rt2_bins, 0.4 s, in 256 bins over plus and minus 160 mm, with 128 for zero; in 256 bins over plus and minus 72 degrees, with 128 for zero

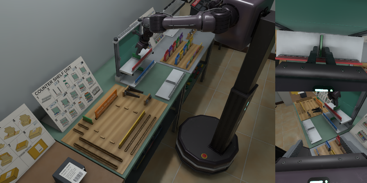R 417 -186 313, 11 84 -54, 99 -14 0, 110. L 621 228 188, 36 9 -93, 24 -97 0, 22. Base. Camera -360 1251 1137, 50 -52 -69, -72 -69 0

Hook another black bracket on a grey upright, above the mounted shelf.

0 128 128 128 128 128 128 0 89 155 144 126 121 127 204 128 128 128
